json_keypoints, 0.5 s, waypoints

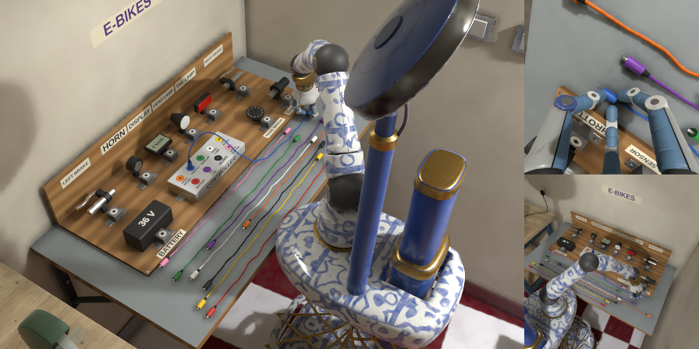R 409 -432 21, 1 -28 -96, -1 96 -28, 20, tips 0 -18 147, 16 9 146, -15 9 146. Base. Camera -337 1016 1387, 38 -58 -72, -84 -54 -1
{"arm": {"points": [407.6, -398.8, 135.7, 409.4, -451.7, 26.2, 409.0, -413.2, 14.9], "thumb": [0.0, -18.2, 146.6], "index": [15.7, 9.3, 146.4], "middle": [-15.2, 9.1, 146.4]}, "base": [0.0, 0.0, 0.000]}

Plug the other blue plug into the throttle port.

{"arm": {"points": [408.7, -407.0, 132.6, 409.5, -459.4, 22.7, 409.3, -420.4, 11.6], "thumb": [0.0, -18.4, 147.1], "index": [15.3, 9.5, 146.6], "middle": [-14.9, 8.8, 146.0]}, "base": [0.1, 0.0, 0.000]}
